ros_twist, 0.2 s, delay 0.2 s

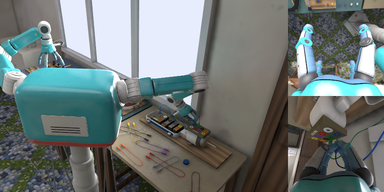R 310 -629 166, -3 -65 -76, 74 -53 42, 1, tips 0 0 122, 6 0 124, 0 14 121, -12 0 121. L 406 259 474, 1 0 -100, 0 -100 0, 126, tips 0 73 123, 73 0 123, 0 -73 123, -73 0 123. Base. Camera -930 -368 1046, 86 4 -50, 5 -100 2

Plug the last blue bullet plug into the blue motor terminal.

right_twist: {linear: {x: -0.001, y: -0.003, z: -0.020}, angular: {x: 0.00, y: 0.00, z: 0.00}}
right_gripper: {position: 0.000}
right_thumb: {thumb_x: 0.000, thumb_y: 0.000, thumb_z: 0.000}
right_index: {index_x: 0.000, index_y: 0.000, index_z: 0.000}
right_middle: {middle_x: 0.000, middle_y: 0.000, middle_z: 0.000}
right_ring: {ring_x: 0.000, ring_y: 0.000, ring_z: 0.000}
left_twist: {linear: {x: 0.000, y: 0.000, z: 0.000}, angular: {x: 0.00, y: 0.00, z: 0.00}}
left_gripper: {position: 0.126}
left_thumb: {thumb_x: 0.000, thumb_y: 0.000, thumb_z: 0.000}
left_index: {index_x: 0.000, index_y: 0.000, index_z: 0.000}
left_middle: {middle_x: 0.000, middle_y: 0.000, middle_z: 0.000}
left_ring: {ring_x: 0.000, ring_y: 0.000, ring_z: 0.000}
cmd_vel: {linear: {x: 0.000, y: 0.000}, angular: {z: 0.00}}
